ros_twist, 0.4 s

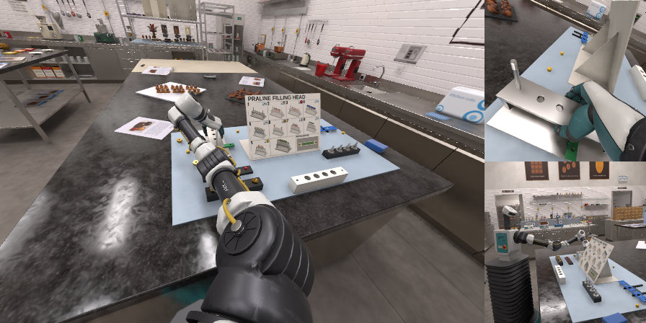R 366 -776 78, 17 -24 -96, -85 -53 -1, 42, tips 14 15 124, 20 77 125, 4 67 125, -13 69 122, -28 83 109. Base. Head -75 38. Camera 53 -96 505, 16 -76 -63, -96 -27 7

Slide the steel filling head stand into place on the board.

twist: {linear: {x: 0.003, y: 0.006, z: 0.012}, angular: {x: 0.00, y: 0.00, z: 0.08}}
gripper: {position: 0.027}
thumb: {thumb_x: 0.000, thumb_y: 0.000, thumb_z: 0.000}
index: {index_x: 0.000, index_y: 0.000, index_z: 0.000}
middle: {middle_x: 0.000, middle_y: 0.000, middle_z: 0.000}
ring: {ring_x: 0.000, ring_y: 0.000, ring_z: 0.000}
little: {little_x: 0.000, little_y: 0.000, little_z: 0.000}
cmd_vel: {linear: {x: 0.000, y: 0.000}, angular: {z: 0.000}}
head: {pan: 0.00, tilt: 0.00}
